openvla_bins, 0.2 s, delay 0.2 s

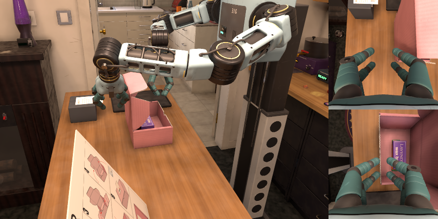R -15 -67 1081, 1 100 6, -96 3 -26, 13, tips 18 -15 131, 19 15 131, -19 15 131, -19 -15 131. L -176 -28 877, -14 52 84, 97 -11 22, 37, tips 18 27 131, 19 -27 131, -19 -26 131, -19 26 131. Base. Camera 570, 1 -89 -45

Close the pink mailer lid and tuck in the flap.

113 107 105 139 124 147 33 129 127 128 128 128 128 128 128 128 128 128 128 125 118 143 124 129 128 80 128 128 128 128 128 128 128 128 128 128 128 128 128 128 128
